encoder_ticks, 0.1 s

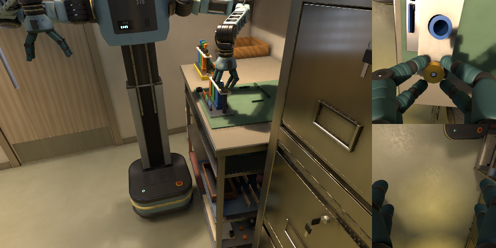R joints 101 94 -77 136 -73 107 134, 303 -329 1209, 0 0 -100, 0 100 0, 112, tips 19 -66 131, 19 66 131, -19 66 131, -19 -66 131. L joints 47 81 -63 122 -104 80 132, 375 335 1011, 0 1 -100, -3 100 1, 15, tips 19 16 131, 19 -16 131, -19 -16 131, -19 16 131. Torso joints 840. Base. Camera 1253 -18 1402, -84 16 -52, 22 97 -6
3194,3122,1170,3599,1216,3261,3577,112,19,-66,131,19,66,131,-19,66,131,-19,-66,131,2581,2975,1331,3431,867,2956,3546,15,19,16,131,19,-16,131,-19,-16,131,-19,16,131,840,0,0,2048

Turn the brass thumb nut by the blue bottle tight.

3194,3122,1170,3599,1216,3261,3577,112,19,-66,131,19,66,131,-19,66,131,-19,-66,131,2577,2973,1328,3428,862,2951,3535,8,19,11,131,19,-11,131,-19,-11,131,-19,10,131,840,0,0,2048
